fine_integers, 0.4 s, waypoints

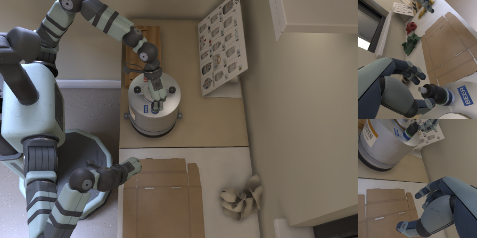R 360 -265 1047, 0 0 -100, 83 56 0, 33, tips 13 8 105, 13 71 105, 5 36 63, -8 34 55. L 479 -21 1063, 3 -5 -100, -26 97 -6, 33, tips 12 -15 104, 23 -60 105, 8 -63 105, -8 -35 50. Base. Camera 372 -599 2264, 14 38 -91, 99 -14 9
36036,-26488,104689,14656,27767,4,3302,1253,795,10458,1255,7095,10534,539,3617,6254,-820,3377,5515,47873,-2052,106260,-4033,30867,-810,3344,1244,-1543,10372,2336,-6017,10483,760,-6277,10455,-839,-3472,4965,0,0,0

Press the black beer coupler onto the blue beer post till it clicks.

36021,-26465,104700,14646,27789,51,3341,1264,738,10480,1250,7051,10582,541,3629,6218,-821,3365,5510,48150,738,110077,-3878,30884,-819,5052,1245,-766,10459,1997,-7087,10532,610,-7073,10556,-837,-3374,5517,-45,13,1
